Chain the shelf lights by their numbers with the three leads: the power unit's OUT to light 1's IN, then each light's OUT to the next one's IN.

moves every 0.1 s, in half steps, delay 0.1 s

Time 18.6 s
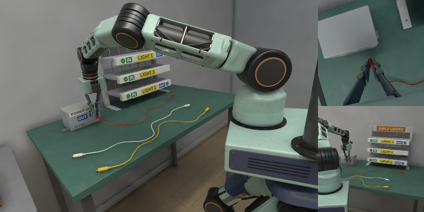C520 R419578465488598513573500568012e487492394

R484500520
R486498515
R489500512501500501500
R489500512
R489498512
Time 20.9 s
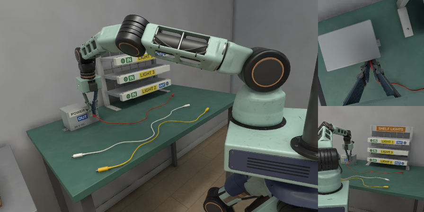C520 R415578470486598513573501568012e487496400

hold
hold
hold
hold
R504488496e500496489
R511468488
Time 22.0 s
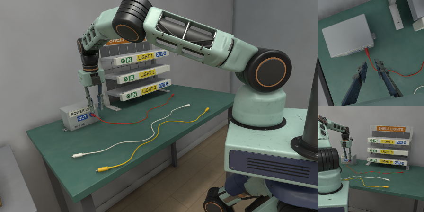C520 R428569463488598514578501562030e491482387

R592500569499526499500e509488517
R588500576501526499500
R582500579503526500500
R583500581504526501500
R581498581504526501500
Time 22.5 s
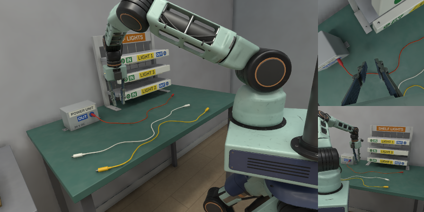C520 R449569480491598516590501544030e493479393

R578500581507524501500e504506537
R578500584510524501500e501512534
R576500582510524501500
R575500584511524502500
R577502585513524501500
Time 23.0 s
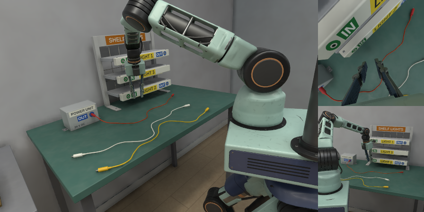C520 R470569503494597524598501522030e495480403

R576502582514522500500e504516537
R578502586516522501500e504520539
R577504585517520499500e506522541
R575506584517520499500e507524542
R574508582517520499500e509526544
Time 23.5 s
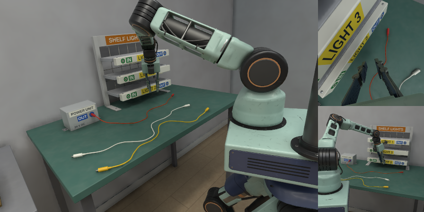C520 R491569526500593537600500501030e497484415

R577512585518520498500e509532546
R577518585518520498500e510538548
R569522578518518498500e507544542
R559528566520518496500
R544534549521518495500
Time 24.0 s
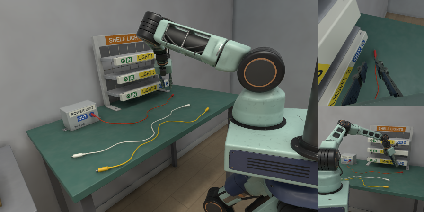C520 R513574550510585552598500481030e500496430

R527538530521518495500
R512528514515514495500
R502514504507506498500
hold
hold
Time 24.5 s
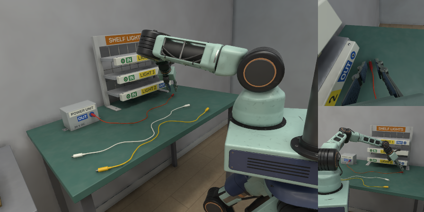C520 R518581556519578560595500470030e497505430

hold
hold
R496512502500502500492
R494526503
R494532503500502500500
R494530503500502500500
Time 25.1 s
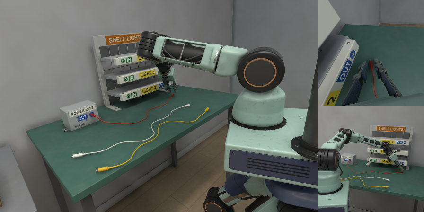C520 R517584556520578560595500469022e497508431

R497524503
R499522501
hold
hold
hold
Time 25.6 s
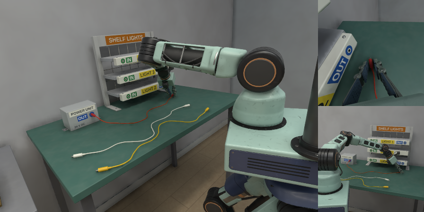C520 R517589557520578560595500468022e497511431

R499504499500500500490
R499504499500500500490
R500504500500500500490
R500502500500500500484
hold
hold
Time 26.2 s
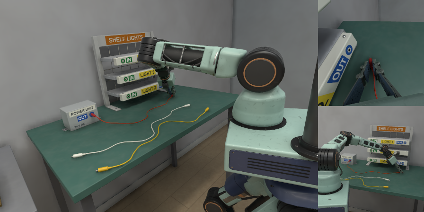C520 R517589557520577560595500468012e497511431

hold
hold
R505486491497498500500
R509468481496494502500
R506444467493486502500e506426481
R497432453487478502500e515406475
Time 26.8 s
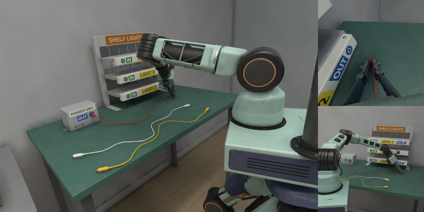C520 R518585554518579559596500471011e497502429

R484422441486472503500e520394464
R474420434486470503500e520402455
R464424431487472499500e519414450
R455424431487470499500e521422446
R451428430490470499500
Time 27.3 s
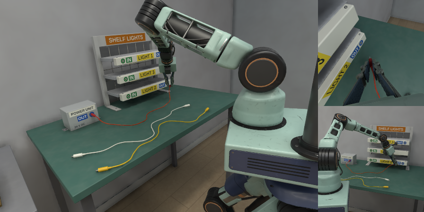C520 R511565537502585553600500497011e503476416

R449432431493470499500
R444432431496468499500
R440432430497468500500
R440436433500470500500e525452438
R437436436503470500500e526458440
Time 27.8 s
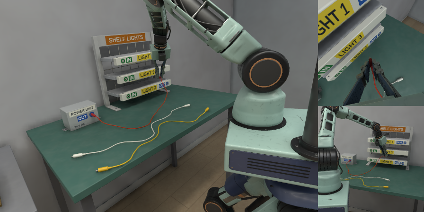C520 R498548520488587548597500524011e509462403

R433434437504468501500e533458441
R433436440506470503500e536460446
R429436444509470505500e539464452
R425438452510472507500
R425446469510470507500
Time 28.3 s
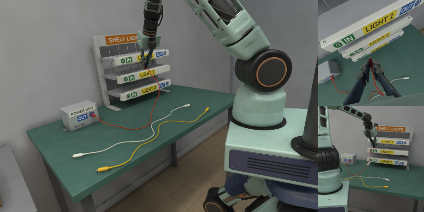C520 R479529502471583547585500552011e519450385

R430458487509472508500
R445476506507478507500
R461488516506484505500
R479494513504490504500
hold
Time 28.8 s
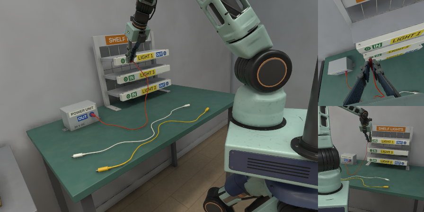C520 R464521500459579546574499568011e522448388

hold
hold
hold
hold
R492502512500498500500
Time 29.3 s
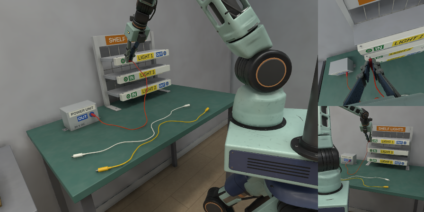C520 R464521501457578546573500569011e523448389

R487502523500496500500
R484502526
R485500519500498500500
R486500512
R489498512
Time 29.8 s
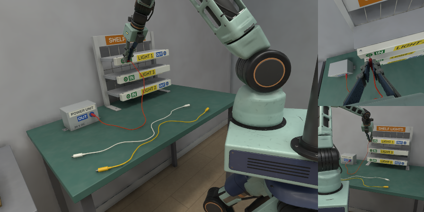C520 R460521506456578545571499570011e519451394

R490498510
R489500512501500501500
hold
R493500507
hold
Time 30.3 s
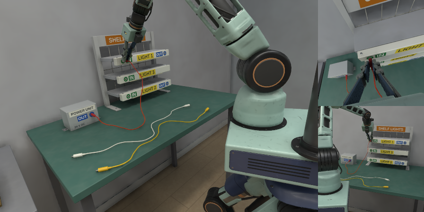C520 R459521507456578544571500571011e518452395

hold
R490500510
R488500513503500503500
hold
R493500507e491504497
R499500501e494502495
R501500499e501498493
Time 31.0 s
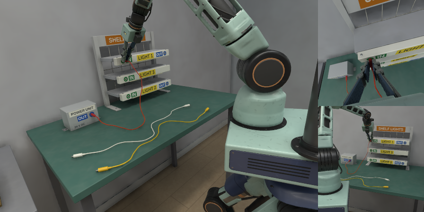C520 R458521508456578544571500571011e517453396

R503498497500500500500e503498497
Re501498499
hold
hold
hold
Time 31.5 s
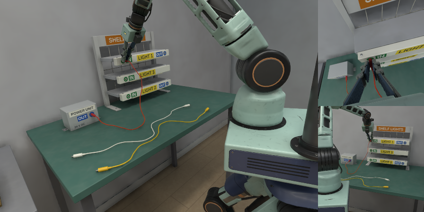C520 R458521508456578545571500571011e517453395

R503500497500500500519
hold
hold
hold
hold
hold
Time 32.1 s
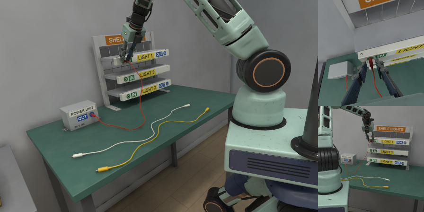C520 R458521508456578545571500571031e517453395

R508490494
R519476482
R530466468500506500500
R540470458499512499500
R545484455499522499500
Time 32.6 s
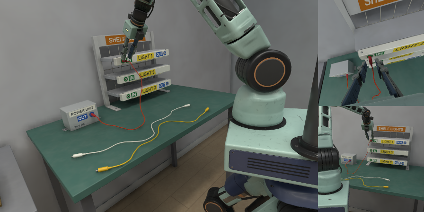C520 R462517504456578546572500569031e521449391

R552500459499532499500
R554516468499538499500
R557530482499540499500e467524442
R558540494499540499500
R557544498499540499500
